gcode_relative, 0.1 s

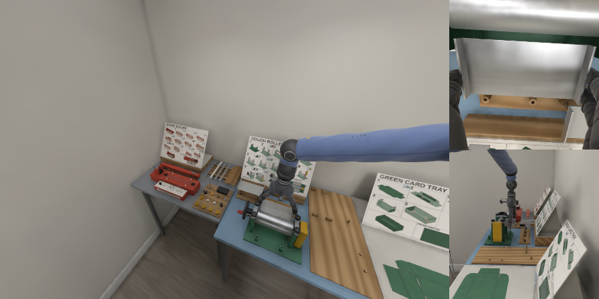R 702 -12 133, -1 -2 -100, -1 100 -2, 152, tips 0 -92 176, 15 87 178, -15 87 178. Base. Camera 139 33 829, 75 35 -56, 42 -91 0

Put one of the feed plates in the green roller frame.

G91 G1 X-0.8 Y0.4 Z-6.8 A0.0 B0.0 C0.0 S141.8
